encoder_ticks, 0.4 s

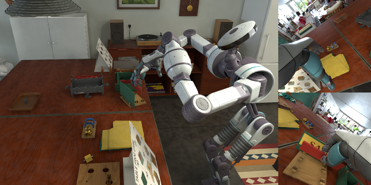R joints -14 102 28 117 59 -21 37, 705 -389 213, 29 10 -95, 89 34 31, 1, tips 22 47 153, 33 69 154, 9 69 154. L joints 115 29 -53 113 61 -114 66, 681 32 479, 0 0 -100, -100 0 0, 119, tips 22 14 152, 30 -130 154, 6 -130 154. Torso joints 418. Base. Camera 942 1367 1069, -13 -88 -47, -99 14 1
1889,3206,2366,3382,2719,1808,2474,1,22,47,153,33,69,154,9,69,154,3359,2374,1439,3334,2738,750,2802,119,22,14,152,30,-130,154,6,-130,154,418,0,0,2048

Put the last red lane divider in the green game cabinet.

1909,3195,2369,3386,2724,1775,2486,0,24,60,149,33,64,153,8,64,152,3359,2374,1439,3334,2738,749,2802,119,22,14,152,30,-130,154,6,-130,154,418,0,0,2048
